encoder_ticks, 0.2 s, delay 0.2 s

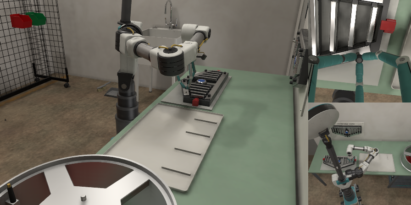R joints 91 56 -76 129 -87 100 23, 368 -162 81, -1 -1 -100, -65 -76 1, 11, tips 0 -13 198, 10 6 198, -10 5 198. Torso joints 265. Base. Camera 350 -1563 611, -10 91 -41, 99 11 0
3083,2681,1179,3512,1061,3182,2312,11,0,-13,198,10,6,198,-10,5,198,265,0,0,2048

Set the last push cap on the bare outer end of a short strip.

3070,2677,1174,3512,1045,3169,2313,0,0,-7,195,0,0,194,0,0,194,265,0,0,2048
